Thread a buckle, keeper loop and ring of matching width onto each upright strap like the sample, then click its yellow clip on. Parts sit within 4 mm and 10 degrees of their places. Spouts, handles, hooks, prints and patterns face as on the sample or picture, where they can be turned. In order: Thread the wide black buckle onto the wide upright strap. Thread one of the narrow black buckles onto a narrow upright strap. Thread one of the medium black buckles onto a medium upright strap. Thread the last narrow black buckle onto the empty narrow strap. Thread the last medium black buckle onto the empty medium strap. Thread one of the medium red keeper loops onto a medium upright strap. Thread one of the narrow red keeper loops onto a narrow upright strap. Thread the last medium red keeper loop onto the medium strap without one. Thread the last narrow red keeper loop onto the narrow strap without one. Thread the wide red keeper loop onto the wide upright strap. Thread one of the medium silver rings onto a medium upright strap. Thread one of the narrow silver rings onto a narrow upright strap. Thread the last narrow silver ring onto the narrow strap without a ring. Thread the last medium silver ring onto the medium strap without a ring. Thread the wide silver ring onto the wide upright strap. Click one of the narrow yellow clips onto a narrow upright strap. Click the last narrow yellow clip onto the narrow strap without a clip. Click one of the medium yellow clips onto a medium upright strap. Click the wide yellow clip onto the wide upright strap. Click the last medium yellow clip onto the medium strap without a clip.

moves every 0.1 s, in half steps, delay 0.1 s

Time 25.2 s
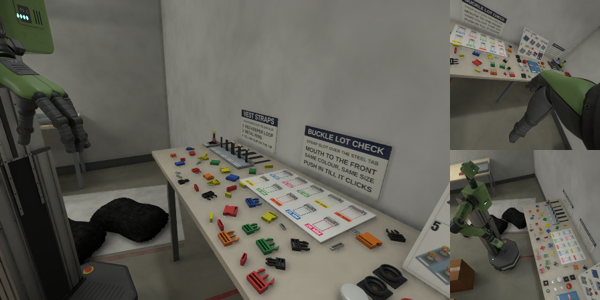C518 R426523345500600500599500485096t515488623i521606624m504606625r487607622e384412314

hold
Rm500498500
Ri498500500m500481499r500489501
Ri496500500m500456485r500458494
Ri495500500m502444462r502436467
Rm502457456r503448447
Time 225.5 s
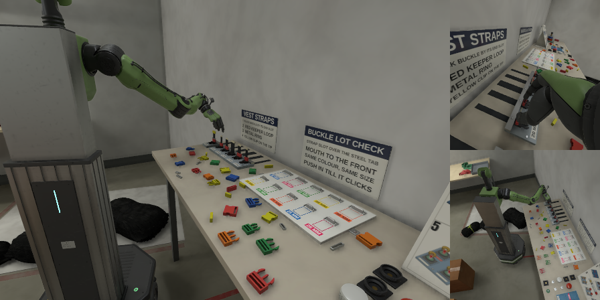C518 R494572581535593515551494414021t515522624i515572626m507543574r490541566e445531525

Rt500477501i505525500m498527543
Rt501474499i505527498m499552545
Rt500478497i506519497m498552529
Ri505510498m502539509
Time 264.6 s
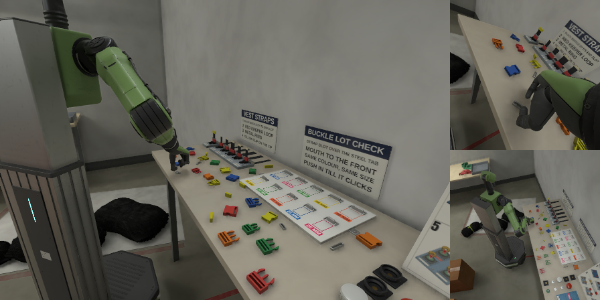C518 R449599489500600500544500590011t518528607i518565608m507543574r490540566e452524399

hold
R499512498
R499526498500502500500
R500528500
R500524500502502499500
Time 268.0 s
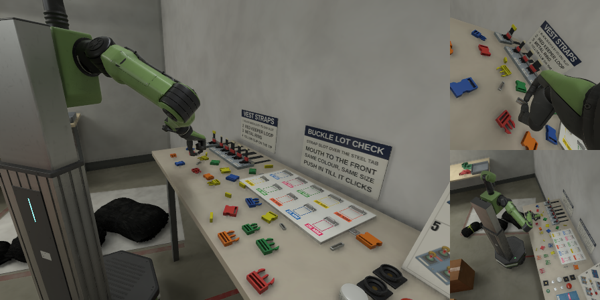C518 R473584501518598500560489579001t517534606i519556608m507544563r490542556e469514413

R618476555508532480500
R618480559508534485500
R616484564509536491500
R603490575509538500500
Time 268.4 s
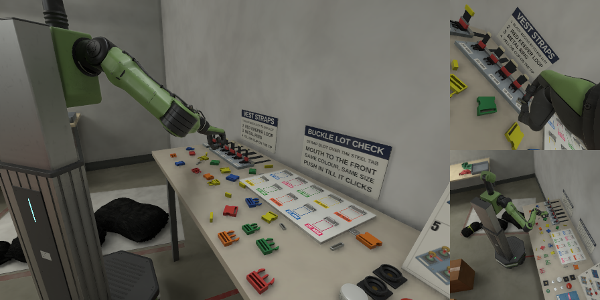C518 R499580513531595499576476561001t517534606i519556608m507544563r490542556e466527421

R587492586507536510500
R556492602505528518500
R527492619506520524500
R502486618506510524500
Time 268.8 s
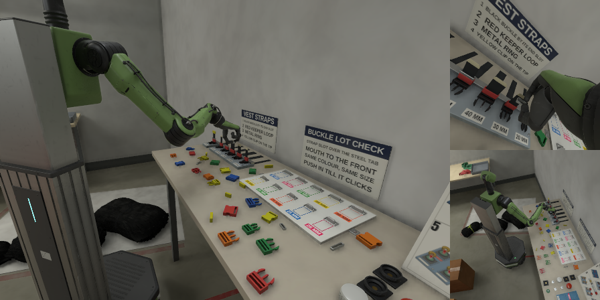C518 R514578533521598497590482539001t517534606i519556608m507544563r490542556e460543449

R483482607505500522500
R476484582502498517500
R480486553501496511500
R489492528t501506497i502492495m500501499r499501499
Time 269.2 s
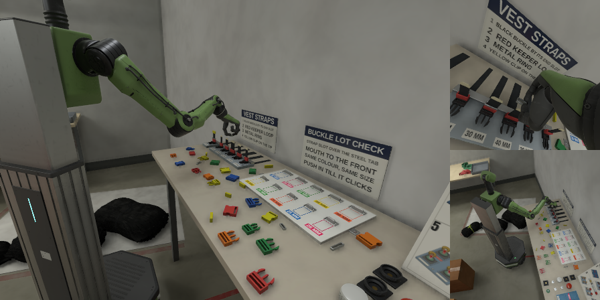C518 R511575553505600499593496536001t517534606i519556608m507544563r490542556e455543477

R497498511501500502500
hold
R498500501
hold
hold
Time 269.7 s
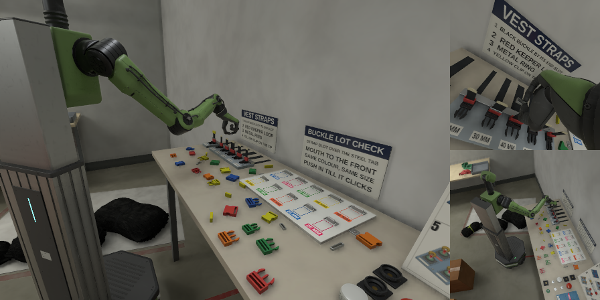C518 R510574556504600499593497537001t518534606i520555608m507545562r489543555e454542481

hold
R498502501
hold
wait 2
B501500503
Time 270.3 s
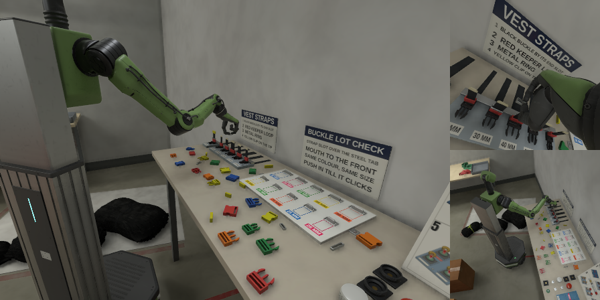C518 R510575556504600499593497537001t518534606i520555608m507545562r489543555e454542481

B505500516
R500500500 B509500532
R498500505 B512500541
B511500536
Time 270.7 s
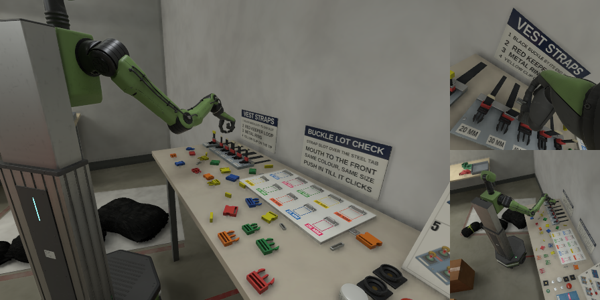C518 R503575568504600500590497543001t518534606i520555608m507545562r489543555e453542487

B506500520
R501498493
hold
hold
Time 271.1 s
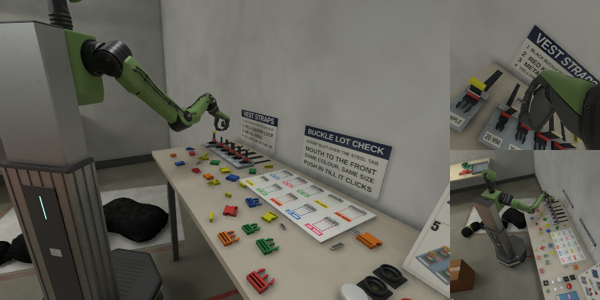C518 R497575578504600500588497548001t518534606i520555608m507545562r489543555e451542497

hold
R498502505
hold
hold
